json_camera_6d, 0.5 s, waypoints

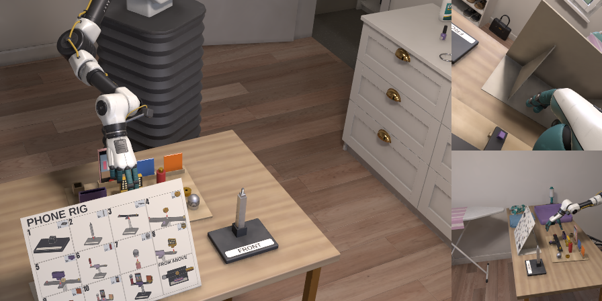R -279 92 1952, -5 81 58, 36 56 -75, 96, tips 15 -13 123, 24 106 124, 6 106 125, -10 40 66, -21 39 60. Base. Camera 1373, 5 -81 -58
{"arm": {"position": [-0.279, 0.092, 1.952], "rotation": [0.930, -0.173, 0.325, 0.365, 0.556, -0.747], "gripper": 0.096, "thumb": [0.015, -0.013, 0.123], "index": [0.024, 0.106, 0.124], "middle": [0.006, 0.106, 0.125], "ring": [-0.010, 0.040, 0.066], "little": [-0.021, 0.039, 0.060]}, "base": [0.000, 0.000, 0.000]}

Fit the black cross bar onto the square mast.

{"arm": {"position": [-0.288, 0.192, 2.020], "rotation": [0.926, -0.177, 0.333, 0.373, 0.556, -0.743], "gripper": 0.096, "thumb": [0.015, -0.012, 0.123], "index": [0.024, 0.106, 0.124], "middle": [0.006, 0.107, 0.125], "ring": [-0.010, 0.040, 0.066], "little": [-0.021, 0.039, 0.059]}, "base": [0.000, 0.000, 0.000]}
